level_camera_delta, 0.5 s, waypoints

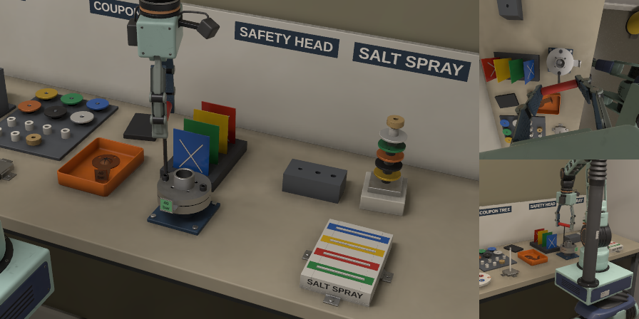R -110 579 1098, 1 100 1, -5 1 -100, 78. Base. Camera 775, 2 52 86, 100 -3 0

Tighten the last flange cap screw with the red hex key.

R500504500499452500490 B500500500
